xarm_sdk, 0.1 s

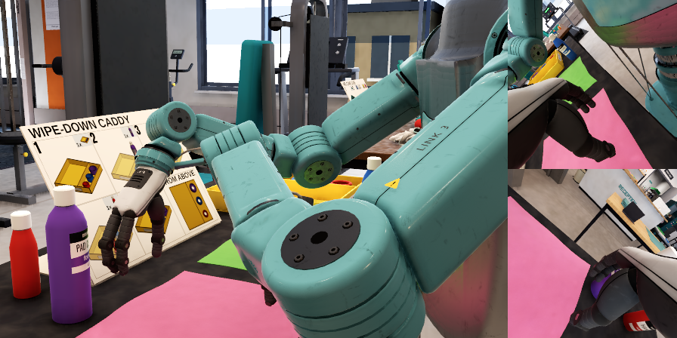R 566 -13 80, 1 1 -100, 38 93 2, 68, tips 15 6 125, 21 88 126, 4 89 125. L 338 54 78, 0 -2 -100, 32 95 -2, 68, tips 15 -5 125, 21 -88 126, 4 -88 125. Base. Camera 289 773 384, 12 -97 -20, -99 -13 0
right.set_servo_cartesian([566.2, -12.8, 80.0, 179.1, 0.1, 157.8])
right.set_gripper_position(600)
right.move_thumb(15.0, 5.6, 124.5)
right.move_index(21.0, 87.9, 125.7)
right.move_middle(4.1, 88.6, 125.4)
left.set_servo_cartesian([338.1, 54.4, 78.4, -178.9, 0.1, 161.4])
left.set_gripper_position(602)
left.move_thumb(15.2, -5.2, 124.5)
left.move_index(21.0, -88.0, 125.7)
left.move_middle(4.2, -88.3, 125.4)
base.move(0.0, 0.0, 0.0)

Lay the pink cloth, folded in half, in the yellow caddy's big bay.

right.set_servo_cartesian([565.3, -12.1, 78.4, 179.0, 0.3, 157.8])
right.set_gripper_position(601)
right.move_thumb(15.2, 5.2, 124.5)
right.move_index(21.1, 87.6, 125.7)
right.move_middle(4.1, 88.4, 125.4)
left.set_servo_cartesian([338.6, 54.5, 76.7, -178.9, 0.0, 161.4])
left.set_gripper_position(603)
left.move_thumb(15.4, -4.9, 124.5)
left.move_index(21.0, -87.7, 125.6)
left.move_middle(4.2, -88.1, 125.3)
base.move(-0.1, -0.1, 0.0)
